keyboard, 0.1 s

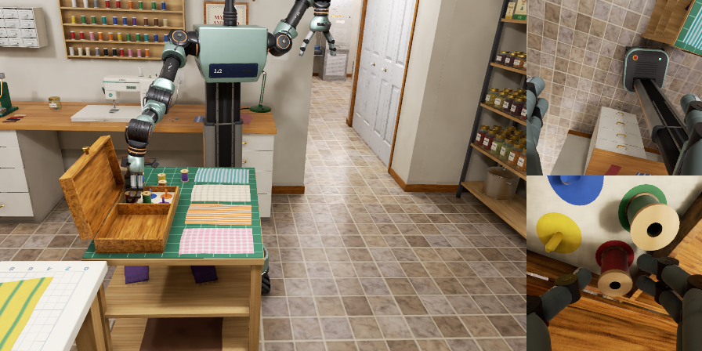R -447 656 1319, -19 97 -12, 54 0 -84, 44, tips 0 -31 145, 12 30 147, -12 30 147. L 243 211 1856, 0 100 0, -95 0 -30, 126, tips 0 75 145, 12 -74 147, -12 -74 147. Base. Camera 1582, 1 40 92, 100 -3 0

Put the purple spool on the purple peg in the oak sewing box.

R> r8 z4
